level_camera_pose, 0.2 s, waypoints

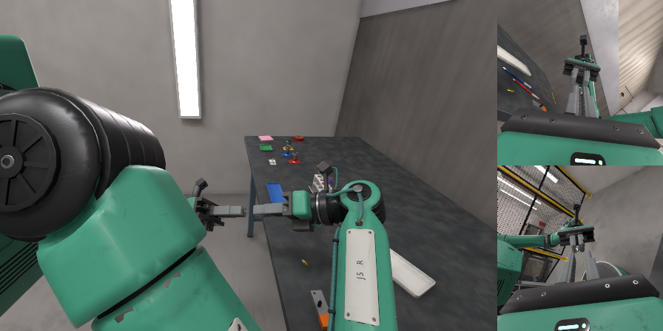R 45 332 430, -84 39 37, 54 65 54, 18. L -6 350 449, 88 -34 -35, -48 -70 -53, 6. Camera 517, 2 45 89, 100 -5 0
R511583358416539537554565554018 L499587362588466465452430447006

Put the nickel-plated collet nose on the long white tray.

R509582358414536536550567555018 L498588362587465465451432445000
